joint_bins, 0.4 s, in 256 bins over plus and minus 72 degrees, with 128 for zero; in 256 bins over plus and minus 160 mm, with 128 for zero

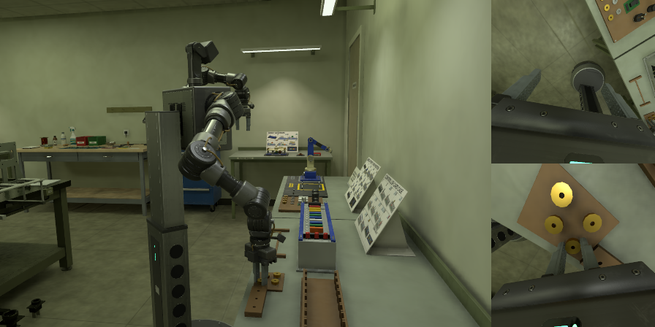R joints 118 145 -147 96 -53 -27 -145, -3 -575 23, 0 0 -100, 16 -99 0, 26. L joints 132 40 -130 100 -74 29 143, 520 362 478, 0 0 -100, 0 -100 0, 110. Torso joints 921. Base. Camera -685 -1577 605, 53 84 -15, 84 -54 -2

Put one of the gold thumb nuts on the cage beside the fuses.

126 128 130 131 127 128 130 1 128 128 128 128 128 128 128 255 128 128 128 128
